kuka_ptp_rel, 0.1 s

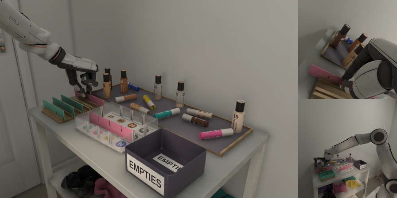R joints -38 19 102 -68 44 76, 649 323 848, 16 0 -99, 98 -16 16, 0, tips 21 57 176, 23 74 178, 9 64 89, -14 60 80, -31 59 72. Torso joints 348. Base. Camera 115 -455 1200, 71 60 -38, 65 -76 1

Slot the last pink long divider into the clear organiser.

PTP_REL {A1 0.04, A2 -0.37, A3 -0.24, A4 0.55, A5 0.37, A6 -0.95}
SET_ring({ring_x 0.4, ring_y 1.5, ring_z -0.7})
